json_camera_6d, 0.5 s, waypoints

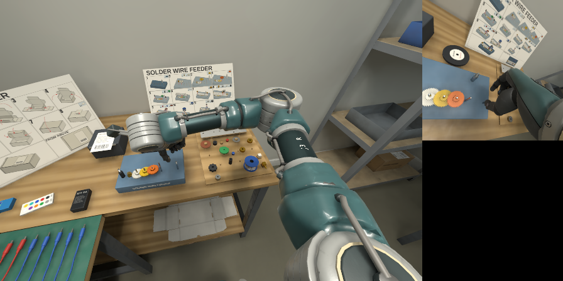R -142 49 573, -1 71 70, 17 -69 70, 14, tips 15 27 124, 15 67 126, 6 44 74, -10 40 66, -22 39 60. Base. Head -31 44. Camera 552, 0 -72 -70
{"arm": {"position": [-0.142, 0.049, 0.573], "rotation": [-0.985, -0.127, 0.118, 0.173, -0.691, 0.702], "gripper": 0.014, "thumb": [0.015, 0.027, 0.124], "index": [0.015, 0.067, 0.126], "middle": [0.006, 0.044, 0.074], "ring": [-0.010, 0.040, 0.066], "little": [-0.022, 0.039, 0.060]}, "base": [0.000, 0.000, 0.000], "head": [-0.542, 0.768]}

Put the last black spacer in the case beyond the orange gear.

{"arm": {"position": [0.053, 0.055, 0.636], "rotation": [-0.985, -0.123, 0.123, 0.174, -0.690, 0.702], "gripper": 0.014, "thumb": [0.015, 0.026, 0.124], "index": [0.015, 0.067, 0.126], "middle": [0.006, 0.044, 0.075], "ring": [-0.010, 0.040, 0.066], "little": [-0.021, 0.039, 0.060]}, "base": [0.000, 0.000, 0.000], "head": [-0.541, 0.769]}
